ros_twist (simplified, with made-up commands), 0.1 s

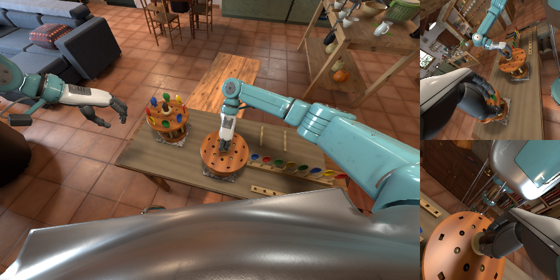R 386 -114 249, 0 0 -100, -91 41 0, 22, tips 16 28 125, 21 66 125, 4 65 125. L 407 249 425, 0 0 -100, -39 92 0, 28, tips 15 -25 125, 22 -68 126, 4 -68 125. Base. Camera 86 -8 782, 52 -7 -85, -13 -99 0

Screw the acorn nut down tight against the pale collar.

right_twist: {linear: {x: 0.000, y: 0.000, z: 0.000}, angular: {x: 0.00, y: 0.00, z: 0.00}}
right_gripper: {position: 0.006}
right_thumb: {thumb_x: 0.000, thumb_y: 0.023, thumb_z: -0.011}
right_index: {index_x: 0.000, index_y: -0.008, index_z: -0.009}
right_middle: {middle_x: 0.000, middle_y: -0.015, middle_z: -0.015}
left_twist: {linear: {x: 0.000, y: 0.000, z: 0.000}, angular: {x: 0.00, y: 0.00, z: 0.00}}
left_gripper: {position: 0.028}
left_thumb: {thumb_x: 0.000, thumb_y: 0.000, thumb_z: 0.000}
left_index: {index_x: 0.000, index_y: 0.000, index_z: 0.000}
left_middle: {middle_x: 0.000, middle_y: 0.000, middle_z: 0.000}
cmd_vel: {linear: {x: 0.000, y: 0.000}, angular: {z: 0.00}}
